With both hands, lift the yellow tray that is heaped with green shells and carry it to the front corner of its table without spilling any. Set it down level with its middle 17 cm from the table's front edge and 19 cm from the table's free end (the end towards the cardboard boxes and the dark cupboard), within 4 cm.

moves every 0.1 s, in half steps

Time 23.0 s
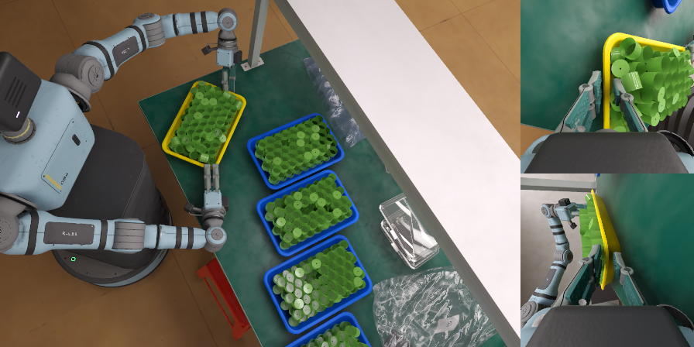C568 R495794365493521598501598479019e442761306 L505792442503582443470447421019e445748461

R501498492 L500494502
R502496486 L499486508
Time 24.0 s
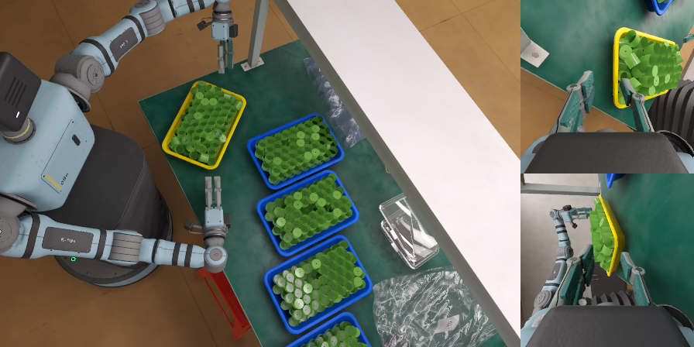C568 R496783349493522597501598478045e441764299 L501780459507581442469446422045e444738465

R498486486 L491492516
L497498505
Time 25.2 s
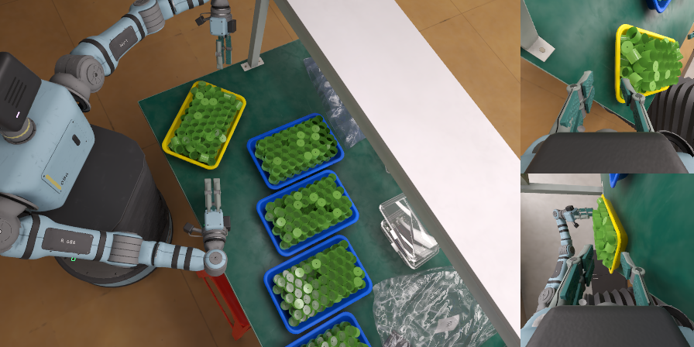C568 R496782347493521597501598479045e441764298 L500779461507581442469446422045e444737465

done
